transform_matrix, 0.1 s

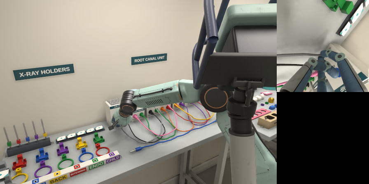R 610 280 40, 62 -1 -79, 79 -1 62, 14, tips 0 28 100, 5 -2 143, -12 0 145. Base. Camera -197 584 553, 83 -44 -36, -47 -88 -2
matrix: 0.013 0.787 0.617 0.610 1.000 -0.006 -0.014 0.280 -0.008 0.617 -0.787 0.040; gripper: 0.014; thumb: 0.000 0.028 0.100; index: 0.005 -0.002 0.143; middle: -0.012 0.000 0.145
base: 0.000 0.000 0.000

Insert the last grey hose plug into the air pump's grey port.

matrix: 0.004 0.786 0.618 0.623 0.998 -0.041 0.045 0.280 0.060 0.617 -0.785 0.038; gripper: 0.000; thumb: 0.000 0.027 0.099; index: -0.002 0.005 0.139; middle: -0.005 0.003 0.144
